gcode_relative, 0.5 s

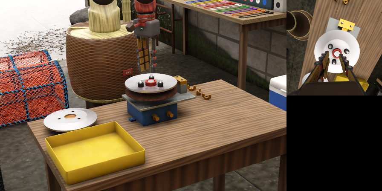R 632 -232 203, 0 1 -100, 100 10 1, 35. Base. Camera 1846 -1271 727, -71 59 -37, 65 76 -4

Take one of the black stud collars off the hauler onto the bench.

G91 G1 X0.6 Y-38.5 Z-26.8 A-0.1 B0.0 C-4.3 S34.7
